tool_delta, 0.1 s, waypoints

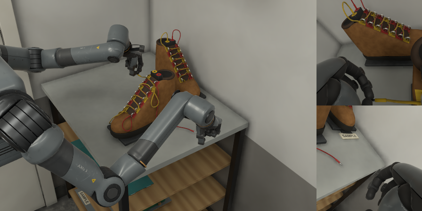R 167 845 983, 0 100 0, 51 0 86, 6, tips 17 30 107, 25 62 109, 6 44 75, -13 40 67. L -88 777 1304, 4 99 -12, -28 -10 -95, 0, tips 17 -40 107, 24 -53 108, 6 -44 67, -13 -42 59. Base. Camera 951, 0 58 81, 100 0 0

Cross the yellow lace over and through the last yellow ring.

R519527498500500507501t500500500i500501499m500500500r500500500 L486493509482498502500t500499499i500503498m500500499r500500499 B500500500
